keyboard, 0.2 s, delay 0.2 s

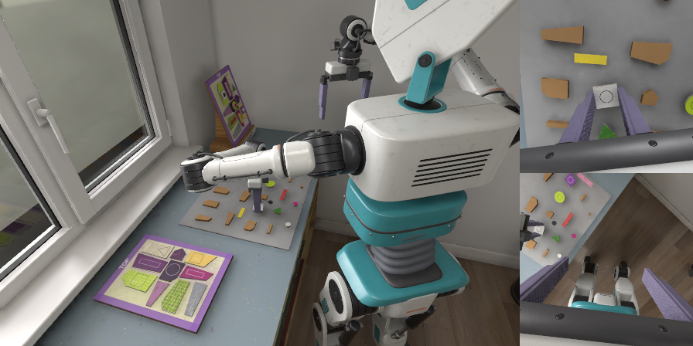R 259 439 935, 0 100 0, 98 0 20, 128. L -37 796 878, 0 100 0, 6 0 100, 39. Base. Camera 1590, -2 59 81, 100 4 0

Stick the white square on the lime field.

L> a22 r13 s18 e1 x4
